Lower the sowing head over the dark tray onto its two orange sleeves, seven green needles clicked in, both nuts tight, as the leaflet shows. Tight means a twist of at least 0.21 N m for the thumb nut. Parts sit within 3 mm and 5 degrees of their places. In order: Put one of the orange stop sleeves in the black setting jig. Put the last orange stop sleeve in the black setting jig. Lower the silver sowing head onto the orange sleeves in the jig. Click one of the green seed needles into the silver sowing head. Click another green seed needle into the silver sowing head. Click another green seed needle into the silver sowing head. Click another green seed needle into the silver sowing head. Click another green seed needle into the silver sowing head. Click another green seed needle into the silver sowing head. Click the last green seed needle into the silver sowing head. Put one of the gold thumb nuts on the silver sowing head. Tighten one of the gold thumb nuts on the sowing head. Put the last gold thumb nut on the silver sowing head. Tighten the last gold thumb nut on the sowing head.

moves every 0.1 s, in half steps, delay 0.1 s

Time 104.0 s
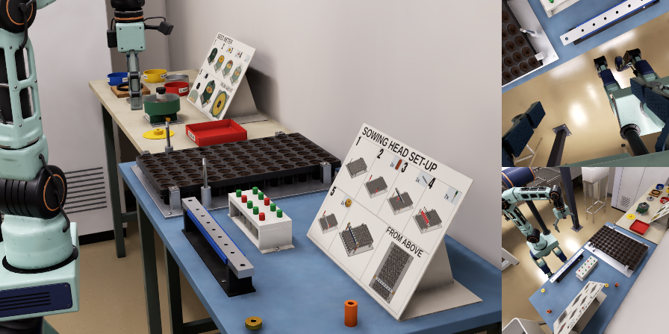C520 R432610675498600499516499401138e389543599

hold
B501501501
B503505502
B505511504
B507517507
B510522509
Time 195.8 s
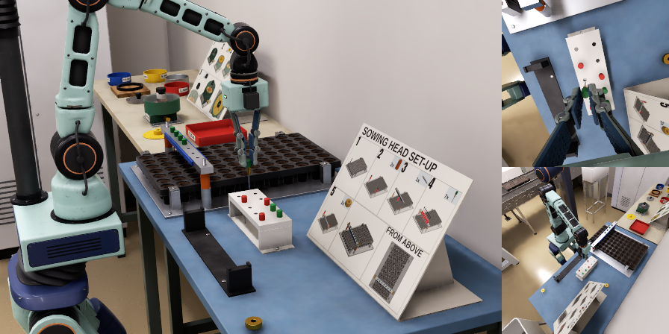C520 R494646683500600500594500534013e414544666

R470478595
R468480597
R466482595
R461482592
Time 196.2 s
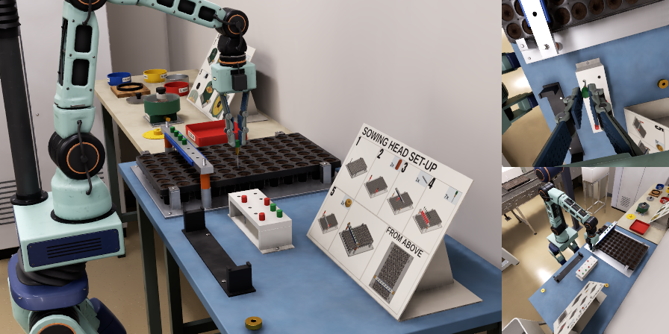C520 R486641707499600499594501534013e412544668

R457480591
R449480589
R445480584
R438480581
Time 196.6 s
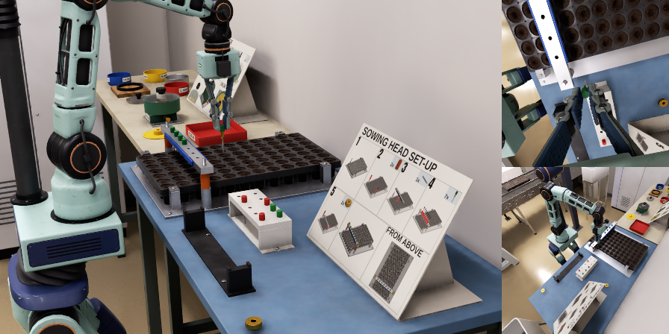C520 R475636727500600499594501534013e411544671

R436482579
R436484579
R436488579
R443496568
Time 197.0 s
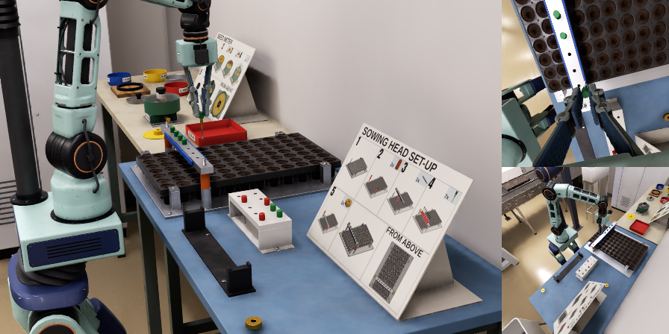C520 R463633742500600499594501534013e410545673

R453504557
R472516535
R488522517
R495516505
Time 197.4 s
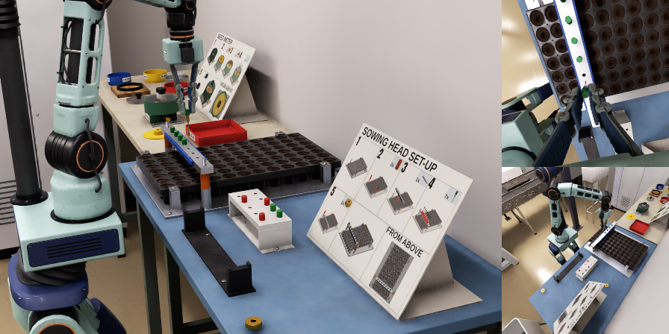C520 R454636752499600499594501534013e412546678

hold
hold
hold
R500514498
R500530498
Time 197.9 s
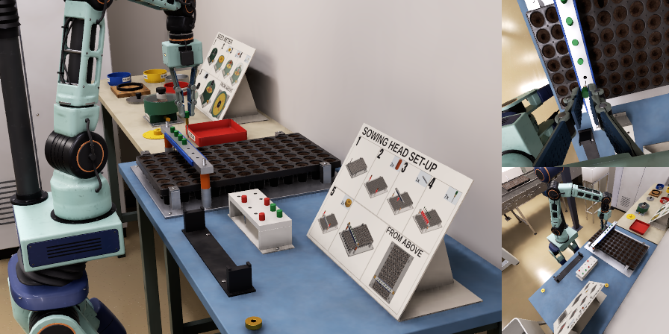C520 R454637752499600500594501534013e412546678

R500546500
R500558500
R500562500
R500556500e506506519
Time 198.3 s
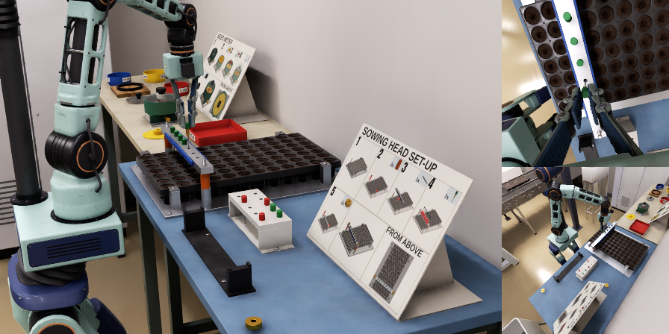C520 R454648752499600499594501534013e415547681

R500540500
R500528500
R500524500
R500524500
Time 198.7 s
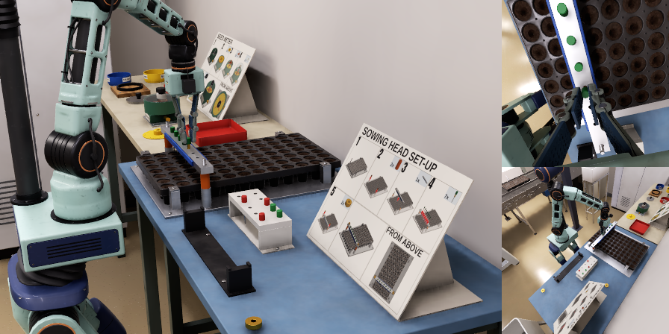C520 R454656752499600499594501534013e415547683

R500522500
R500518500
hold
hold
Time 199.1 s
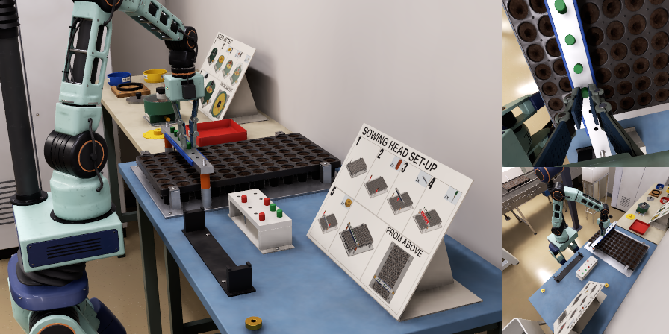C520 R454659752500600500594500534013e416548684

R500506500
R500496500
R500494500
hold
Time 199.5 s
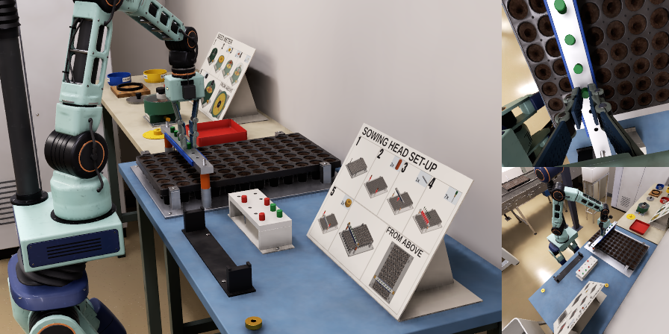C520 R454659752499600500594501534013e416548684

hold
R500500500
hold
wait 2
R500500500500500500514
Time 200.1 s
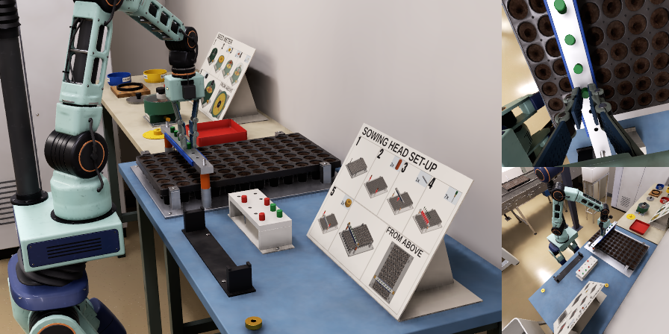C520 R454659752499600499594501534013e416548684

hold
hold
hold
hold
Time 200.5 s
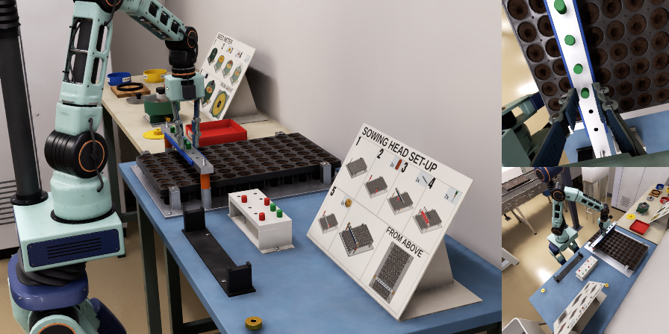C520 R454659752499600500594501534027e416548684

hold
R500482500
R502466496
R514458486
R530462471
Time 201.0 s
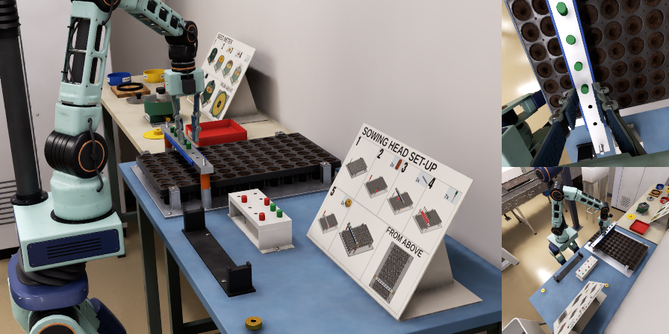C520 R455653751499600500594501534027e414547681

R550476452
R566490436
R575500427
R575506427
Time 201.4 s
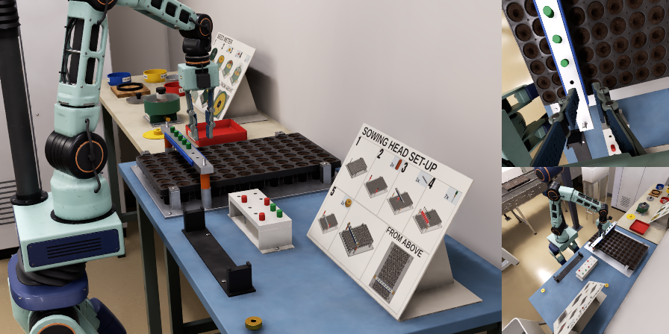C520 R468650738499600500594501534027e415546677

R576510423
R574512422
R568512422
R567512415
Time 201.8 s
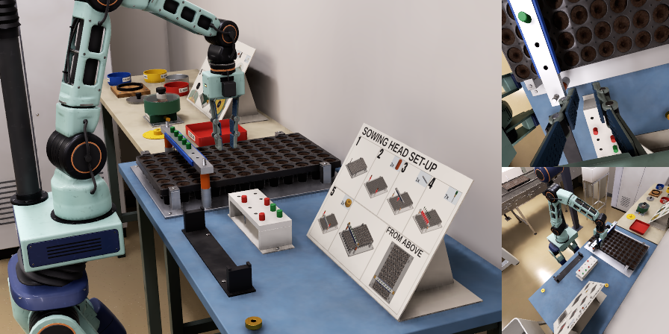C520 R485652721499600500594501534027e419546675

R559512412
R553512408
R548512405
R544514403
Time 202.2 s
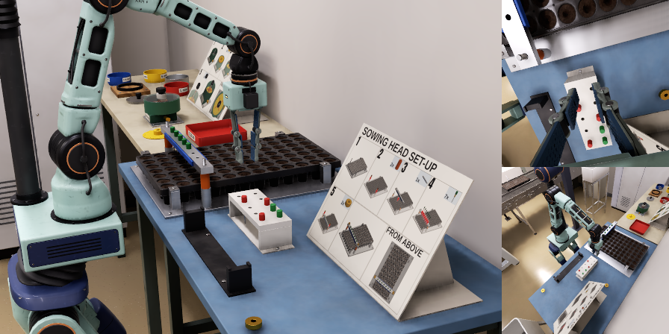C520 R497655701499600501594501534027e423547672

R542516404
R540518404
R537522412
R531524423
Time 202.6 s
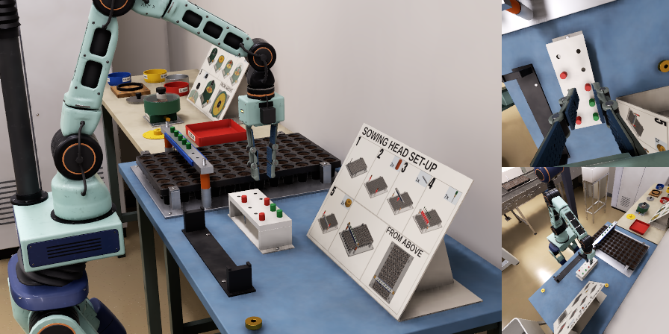C520 R505659680499600501594501534027e428548669

R523526444
R512522471
R505514491
hold
